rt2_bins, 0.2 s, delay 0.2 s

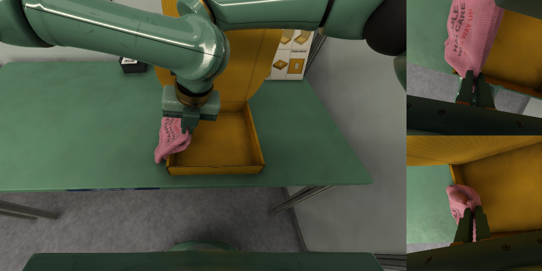R 541 38 196, 11 17 -98, 2 -99 -17, 7. L 414 40 184, 10 16 -98, 3 -99 -16, 7. Base. Head 0 54. Camera 164 0 503, 58 0 -81, 0 -100 0

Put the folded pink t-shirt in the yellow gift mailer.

0 128 121 119 135 128 128 242 128 121 120 136 128 129 255 128 128 128 128 128
